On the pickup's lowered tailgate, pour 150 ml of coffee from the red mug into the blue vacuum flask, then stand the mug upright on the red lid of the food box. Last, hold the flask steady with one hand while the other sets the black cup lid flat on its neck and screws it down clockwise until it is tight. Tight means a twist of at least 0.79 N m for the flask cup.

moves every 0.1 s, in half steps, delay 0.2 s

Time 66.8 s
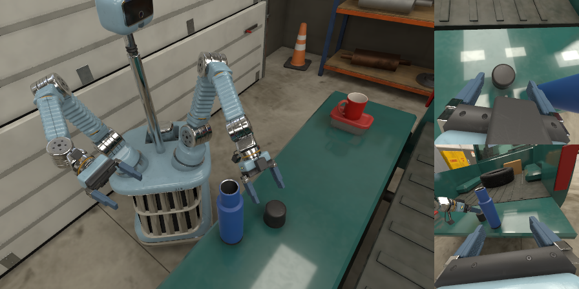C543 R431645357587528459456503410094e344616452 L530676373537572441416500446093e486616483

R607572497496482502500
R603576502498484501500
R603582506498486501500
R599582511498486501500
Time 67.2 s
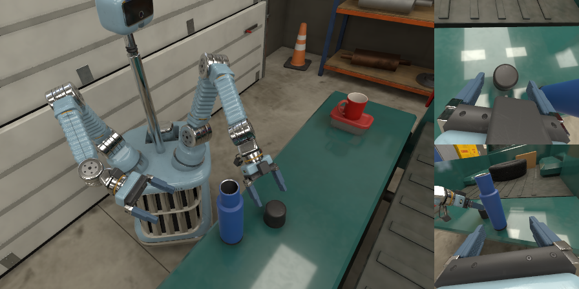C543 R454659355591530470468501405094e362618439 L531678373538572442416500445093e487616482

R587576510500488500500
R571562510500490500500
R549544508500492500500e546528476
R529526507
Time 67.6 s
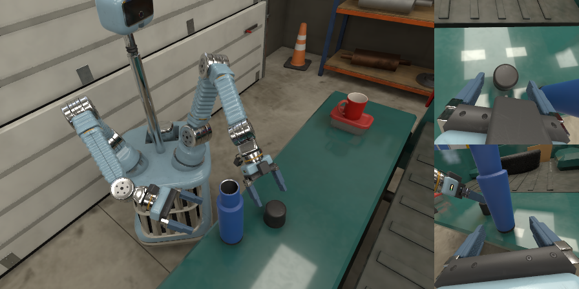C543 R475676357593531479478500402094e376625428 L531679373538572442416500445093e487616482

R512510505499498498500
hold
hold
R498496501
